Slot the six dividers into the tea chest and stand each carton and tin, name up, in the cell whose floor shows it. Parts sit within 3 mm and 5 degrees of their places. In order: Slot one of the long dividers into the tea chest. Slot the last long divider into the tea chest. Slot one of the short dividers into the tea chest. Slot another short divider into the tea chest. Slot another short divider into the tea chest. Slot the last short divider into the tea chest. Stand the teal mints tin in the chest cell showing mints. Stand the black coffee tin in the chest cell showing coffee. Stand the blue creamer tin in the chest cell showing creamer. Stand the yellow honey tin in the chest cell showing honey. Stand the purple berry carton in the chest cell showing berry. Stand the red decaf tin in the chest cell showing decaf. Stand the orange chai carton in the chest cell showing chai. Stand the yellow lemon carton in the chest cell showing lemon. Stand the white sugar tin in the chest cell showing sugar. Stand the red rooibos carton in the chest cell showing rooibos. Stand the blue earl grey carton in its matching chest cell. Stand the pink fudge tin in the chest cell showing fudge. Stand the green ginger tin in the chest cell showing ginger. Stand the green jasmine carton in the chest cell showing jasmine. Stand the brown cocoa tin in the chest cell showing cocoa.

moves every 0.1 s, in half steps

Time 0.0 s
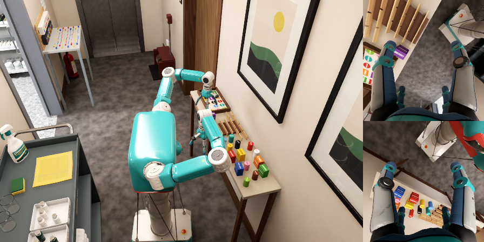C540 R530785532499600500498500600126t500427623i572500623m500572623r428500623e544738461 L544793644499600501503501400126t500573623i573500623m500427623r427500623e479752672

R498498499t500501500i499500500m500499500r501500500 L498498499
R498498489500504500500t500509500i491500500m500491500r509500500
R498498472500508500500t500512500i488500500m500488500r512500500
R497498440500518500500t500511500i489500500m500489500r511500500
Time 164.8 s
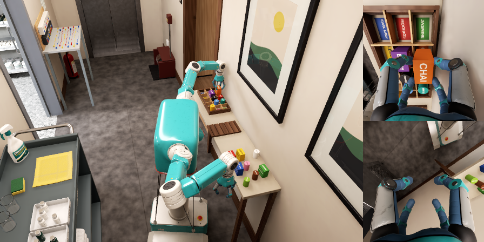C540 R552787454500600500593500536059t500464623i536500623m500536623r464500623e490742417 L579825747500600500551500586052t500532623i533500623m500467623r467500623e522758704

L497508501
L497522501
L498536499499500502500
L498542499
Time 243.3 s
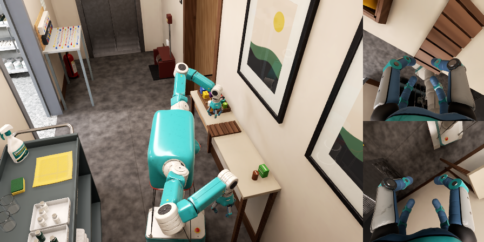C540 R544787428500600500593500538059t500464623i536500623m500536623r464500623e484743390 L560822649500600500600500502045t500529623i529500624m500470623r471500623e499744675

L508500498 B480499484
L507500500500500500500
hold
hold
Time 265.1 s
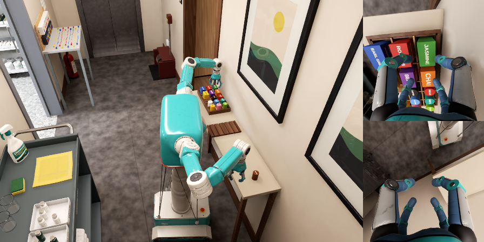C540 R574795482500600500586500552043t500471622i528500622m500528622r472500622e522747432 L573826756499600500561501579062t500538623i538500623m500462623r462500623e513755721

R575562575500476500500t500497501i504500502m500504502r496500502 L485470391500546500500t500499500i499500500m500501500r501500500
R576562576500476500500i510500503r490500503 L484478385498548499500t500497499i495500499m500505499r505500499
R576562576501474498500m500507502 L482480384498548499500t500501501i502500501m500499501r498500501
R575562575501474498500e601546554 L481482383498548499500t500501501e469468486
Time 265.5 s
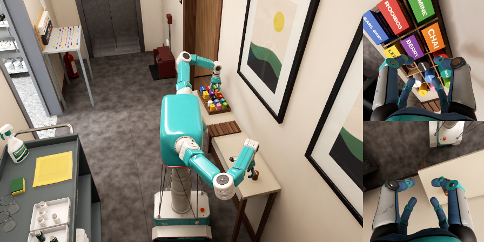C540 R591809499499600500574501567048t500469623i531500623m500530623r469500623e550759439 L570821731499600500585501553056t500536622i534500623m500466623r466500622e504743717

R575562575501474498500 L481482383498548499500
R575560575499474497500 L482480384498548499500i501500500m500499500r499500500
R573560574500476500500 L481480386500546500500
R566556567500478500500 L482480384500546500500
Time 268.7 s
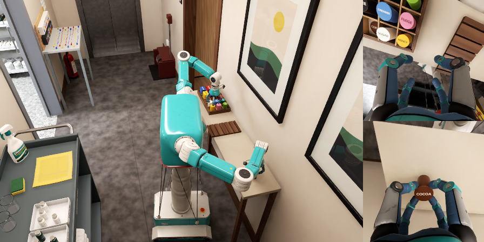C540 R612837524500600500538500593033t500478623i524500623m500524623r477500622e575777462 L562814678500600500598500480060t500537624i537500623m500464623r463500623e504742716

R447464503500436500500e487474479
R440466503499432502500e488478482
R440468503499432502500e488478482
R440470503500430500500
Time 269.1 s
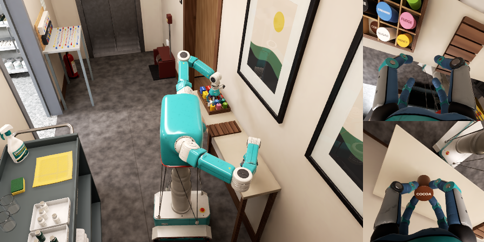C540 R600829525500600500488500599033t500478623i524500623m500524623r477500622e572771458 L562814678500600500598500480060t500537624i537500623m500464623r463500623e504742717

R437470503500430500500
R438470502500430500500
R440470503499430502500
R442470504499432502500
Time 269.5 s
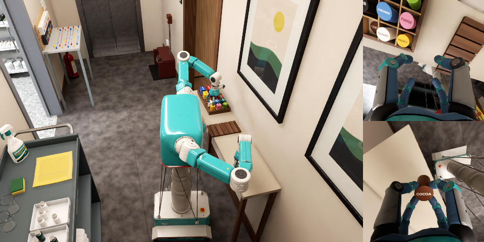C540 R587823525501600500439500579033t500478623i524500623m500524623r477500622e570768455 L562814678500600500598500480060t500537624i537500623m500464623r463500623e504742716

R446474502499438502500
R453478502499448502500
R466482504500462500500
R480488501500478500500
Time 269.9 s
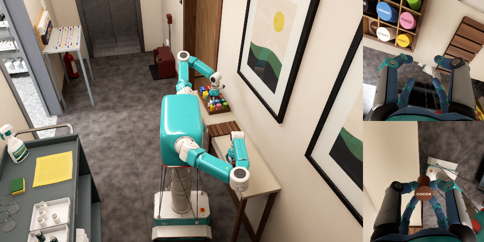C540 R577819526500600500413500549033t500478623i524500623m500524623r477500622e569765454 L562814678500600500598500480060t500537624i537500623m500464623r463500623e504742716

R490494500500490500500
hold
hold
hold
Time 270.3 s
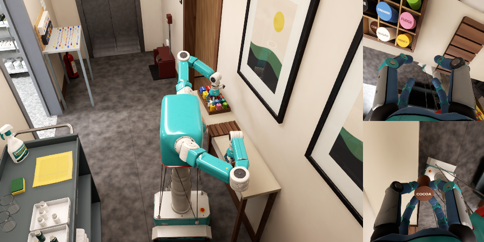C540 R576818526501600500411501545033t500478623i524500623m500524623r477500622e569765454 L562814678500600500598500480060t500537624i537500623m500464623r463500623e504742716

B497500501
B489500505
R496496499 B477500511
R491494499500500500500 B466500518
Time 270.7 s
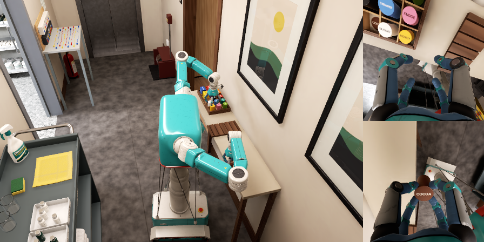C540 R572819526500600500410500544033t500478623i524500623m500524623r477500622e565765454 L557814678499600500598501481060t500537624i537500623m500464623r463500623e497742716

B456500524
R497496501 L494496501 B448500529
B442500533
B438500537
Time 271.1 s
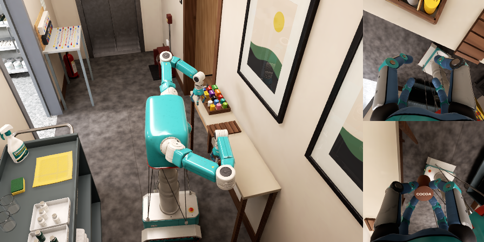C540 R552818529500600500408500539033t500478623i524500623m500524623r477500622e550765457 L528814680500600500599500487060t500537624i537500623m500464623r463500623e466742714

B436500540
B437500541
B441500541
B447500541
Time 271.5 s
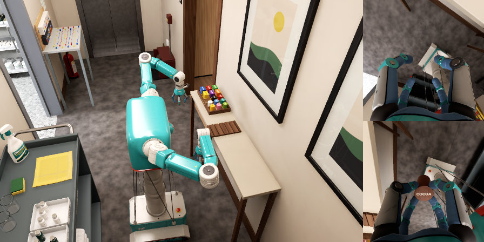C540 R527818531500600500405500532033t500478623i524500623m500524623r477500622e531765459 L492814680500600500600500494060t500537624i537500623m500464623r463500623e429742710

B456500539
B466500534
B477500529
Ri487501494m501485494r511501495 B489500521
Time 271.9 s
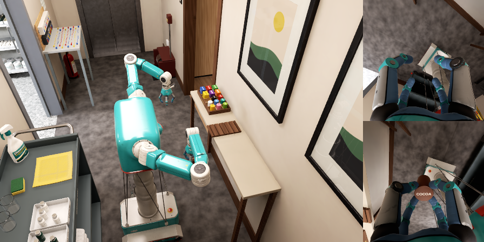C540 R514818534500600500403500526033t500478623i524500623m500524623r477500622e523765462 L470814680500600500600500501060t500537624i537500623m500464623r463500623e405742706

Ri487501494m501485494r511501495 B497500517
Ri487501495m501485495r511501496 B499500521
Ri487501495m501486495r512501496 B500500530
Ri487501495m501486495r512501496 B500501540
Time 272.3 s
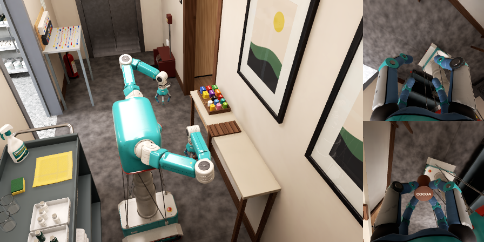C540 R516818539500600500402500520033t500478623i523500622m500524623r477500623e529765468 L462814682500600500600500507060t500537624i537500623m500464623r463500623e395742703

Ri487501495m501485494r512501495 B500503549
Ri487502495m501485494r512502495 B501503561
Ri487502495m501485494r512502495 B501504569
R499498502i487502495m501486494r512502495 L497498501 B500506571
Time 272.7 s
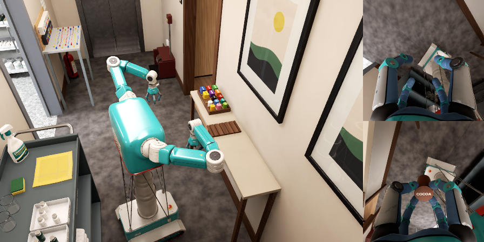C540 R520818553500600500400500503033t500478623i524500623m500524623r477500623e545765485 L442814685500600500597500524060t500537624i537500623m500464623r463500623e373742694

Ri487502495m501486494r512502495 B500508573
Ri487502494m501486494r512502495 B500510574
Ri487502495m501486495r512502495 B500512572
Ri487502495m501486495r512502495 B501514568
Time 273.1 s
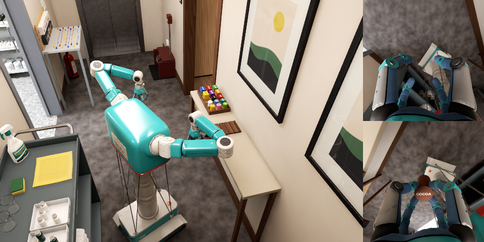C540 R521818572500600500402500481033t500477623i524500622m500524623r477500623e560765510 L417814683500600500590500544060t500537624i537500623m500464623r463500623e347742677

Ri487502495m501486495r512502495 B502516563
Ri487502495m501486494r512502495 B503517553
Ri487502495m501485494r512502495 L502498501 B503519541
Rt500509496i487502495m501485494r512502495 B503520527
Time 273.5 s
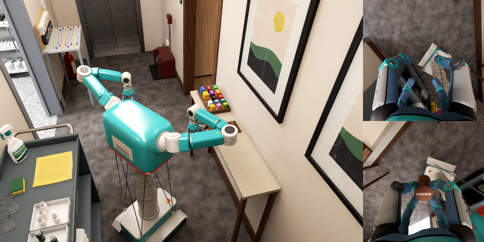C540 R519818586500600500406500465033t500478623i524500623m500524623r477500623e568765532 L398814679500600500581500559060t500537624i537500623m500464623r463500623e331742662

R501498498i487502495m501486495r512502495 B503521515
Ri487502494m501486494r512502495 L500498500 B504522505
Ri487502494m501486494r512502495 B512522504
Ri487502495m501486494r512502495 B525523507
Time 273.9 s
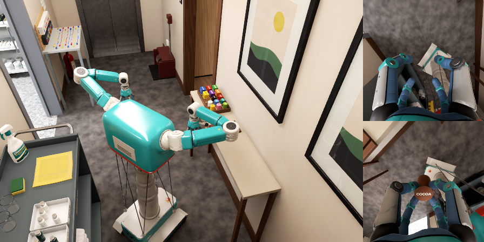C540 R520818592500600500409500460033t500477623i523500622m500524623r477500623e571765542 L393813678500600501577500563060t500537624i537500623m500464623r463500623e327742657

Ri487502495m501486495r512502495 B537522503
Ri487502495m501486495r512502495 B547520503
Ri487502495m501486495r512502495 B555519507
Ri487502495m501485494r512502495 B561519510
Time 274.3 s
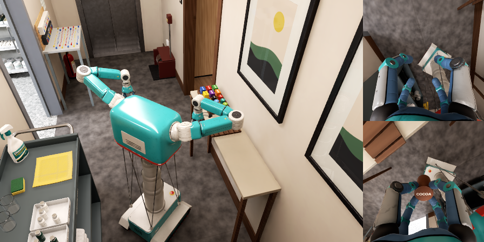C540 R529818615500600500412500453033t500478623i524500622m500524623r477500623e584765568 L396814691500600500572500569060t500537624i537500623m500464623r463500623e331742665

Ri487502495m501485494r512502495 B563519511
Ri487502495m501485494r512502495 B561519511
Ri487502495m501485494r512502495 B556518508
Ri487502495m501485494r512502495 B548519503
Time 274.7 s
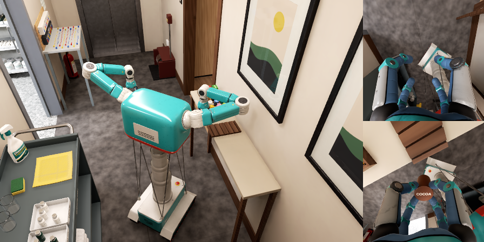C540 R540819645500600500417500445033t500478623i524500622m500524623r477500623e599765603 L400814708499600500565500576060t500537624i537500623m500464623r463500623e338742675

Ri487502495m501485494r512502495 L498496496 B538519497
R497496493i487502495m501485494r512502495 B526519490
Ri487502495m501485494r512502495 B513520483
Ri487502495m501485494r512502495 L497496493
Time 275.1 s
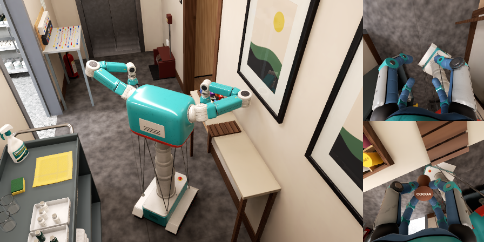C540 R544819657500600500418500442033t500478623i524500622m500524623r477500623e604765617 L403814717500600500563500577060t500537624i537500623m500464623r463500623e342742682

Ri487502495m501485494r512502495
Ri487502495m501485494r512502495
Ri487502495m501485494r512502495
Ri487502495m501485494r512502495
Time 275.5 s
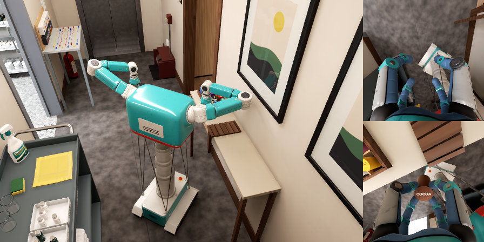C540 R545818655500600500417500444033t500478623i524500622m500524623r477500623e604765614 L405814718500600500565500576060t500537624i537500623m500464623r463500623e343742686

Rt500509497i487502495m501485494r512502495
Ri487502495m501485494r512502495
Ri487502495m501485494r512502495
Ri487502495m501485494r512502495
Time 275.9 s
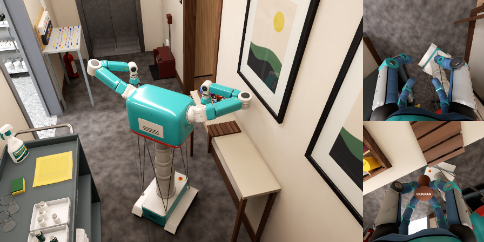C540 R545818655500600500417500444033t500477623i524500622m500524623r477500623e604765614 L405814718500600500565500576060t500537624i537500623m500464623r463500623e343742686

R500496500i487502495m502485494r512502495 B500500500
R501494513500498500500i487502495m502485494r512502495
R505490532500494500500i487502495m502485494r512502495
R511490566500488500500i487502495m502485494r512502495
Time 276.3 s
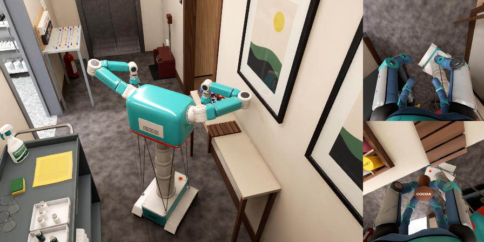C540 R545818659500600500418500443033t500477623i524500623m500524623r477500623e603765616 L405814718500600500565500576060t500537624i537500623m500464623r463500623e343742686

R514494597500482500500i487502495m502485494r512502495
R516496618500478500500i487502495m502485494r512502495
R518496626500476500500i487502495m502485494r512502495
R518496626500476500500i487502495m502485494r512502495
